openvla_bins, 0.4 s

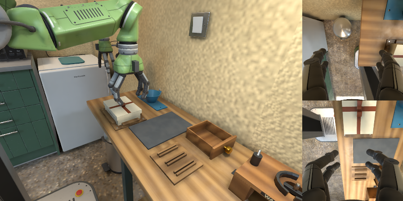R -75 -14 536, -3 89 46, 82 -24 52, 69, tips 18 -43 147, 18 42 147, -18 42 147, -18 -43 147. L -256 -189 878, -2 90 44, 56 38 -73, 126, tips 18 74 147, 18 -74 147, -18 -74 147, -18 74 147. Base. Camera 388, 3 -89 -45

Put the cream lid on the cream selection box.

132 131 122 128 128 128 141 128 128 128 128 128 128 128 128 128 128 128 128 128 128 128 128 128 128 255 128 128 128 128 128 128 128 128 128 128 128 128 128 128 128
